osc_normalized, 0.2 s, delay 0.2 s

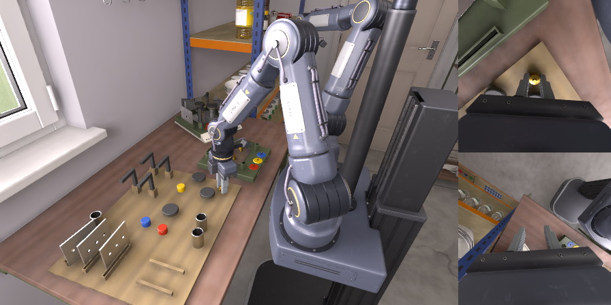R 191 -484 1113, 0 0 -100, -58 82 0, 40. L 348 41 884, 0 0 -100, -72 69 0, 21. Base. Camera 112 713 1482, 26 -80 -54, -95 -31 2

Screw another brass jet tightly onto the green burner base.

[0.000, 0.000, 0.000, 0.000, 0.000, 0.000, 0.27, 0.019, -0.078, 0.139, -0.001, -0.001, 0.134, 1.00, 0.000, 0.000, 0.000]
